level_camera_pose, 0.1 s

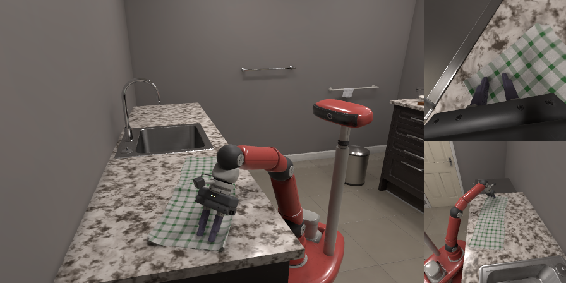R -31 488 623, -33 85 -42, -79 -1 61, 30. Camera 1415, -1 33 94, 100 3 0
R492622406467585458421499561030

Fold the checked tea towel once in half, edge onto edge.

R492622406468586459421499561030
